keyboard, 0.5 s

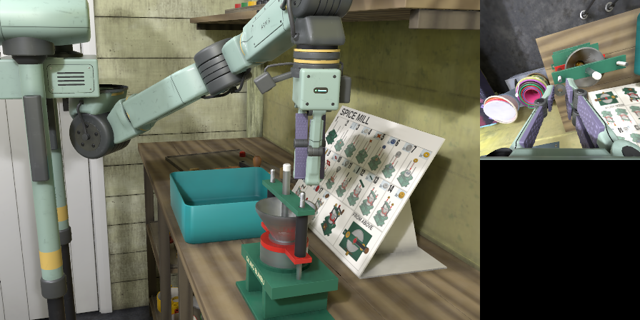R 106 193 681, 0 100 0, -3 0 100, 19. Base. Camera 448, 0 25 97, 100 -1 0

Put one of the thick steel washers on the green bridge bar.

> a8 f18 s1 x9
